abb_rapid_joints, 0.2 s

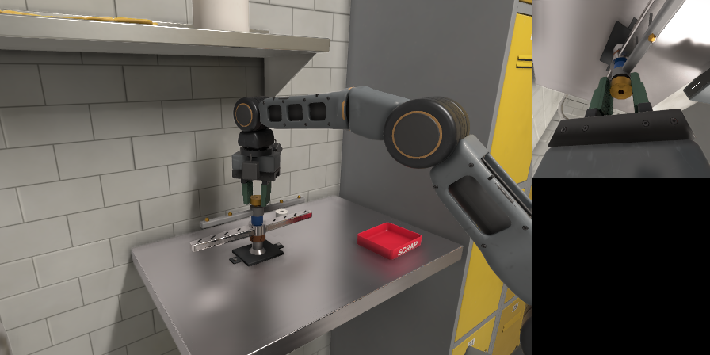R joints 0 36 60 0 84 -115, 611 0 140, 0 0 -100, -91 -42 0, 30. Torso joints 347. Base. Camera 128 520 400, 63 -72 -29, -75 -66 -1
MoveAbsJ [0.0,35.6,59.8,-0.1,84.5,-114.7], vmax, fine, tool0;
g_MoveTo 29.9;
Set_torso [346.6];
Set_base [0.0,0.0,0.0];

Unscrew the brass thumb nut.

MoveAbsJ [0.0,35.6,59.8,0.0,84.4,-142.7], vmax, fine, tool0;
g_MoveTo 0.0;
Set_base [0.2,0.0,0.0];
